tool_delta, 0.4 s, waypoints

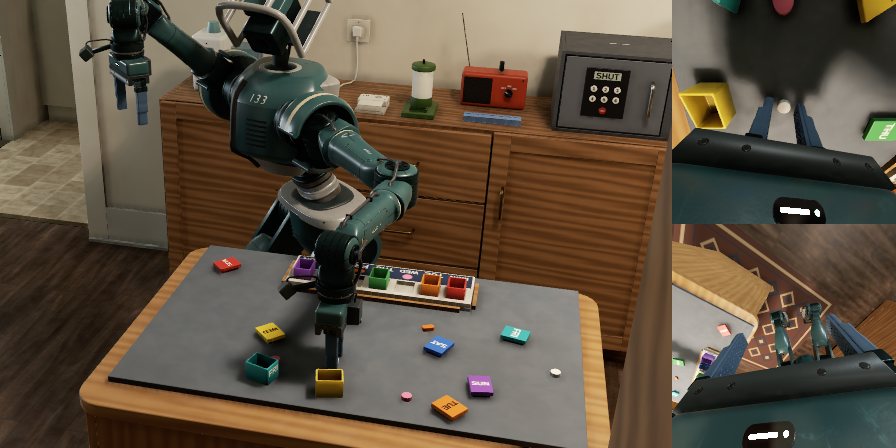R -425 609 1842, 0 100 0, -54 0 84, 110. L 20 879 1322, 1 100 0, 21 0 98, 30. Base. Camera 905, 1 43 90, 100 -3 0

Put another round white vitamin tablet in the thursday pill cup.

L500500500500499500484 B500500500
